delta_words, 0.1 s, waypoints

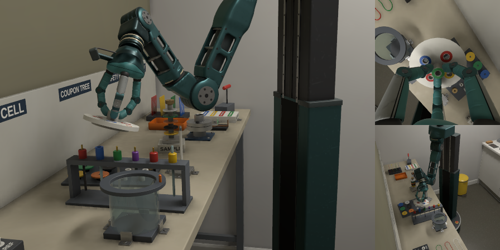R -183 204 1035, -29 94 -18, -19 13 97, 20, tips 0 -18 151, 17 10 151, -16 9 151. Base. Camera 423, -1 23 97, 100 3 0

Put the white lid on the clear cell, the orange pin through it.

R right 38 down 17 near 73 tipaway 5 ccw 10 tipright 8 close 15t500519490i474485483m524486485 B500500500
